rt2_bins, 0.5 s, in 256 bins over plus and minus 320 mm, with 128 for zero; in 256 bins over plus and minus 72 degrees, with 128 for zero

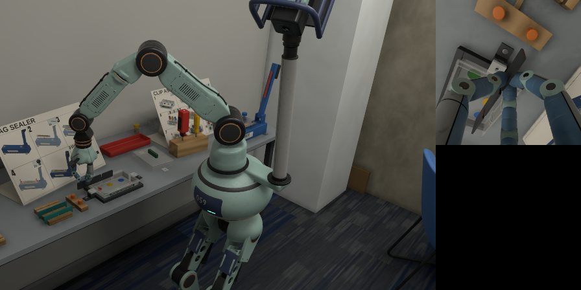R 366 -362 79, -1 -1 -100, 1 -100 1, 0, tips 0 -9 146, 6 5 145, -5 5 146. Base. Camera 1103 882 920, -70 -57 -43, -66 75 8

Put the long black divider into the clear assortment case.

0 100 131 128 129 129 127 247 128 128 128 128 128 128 128 128 128 128 128 128
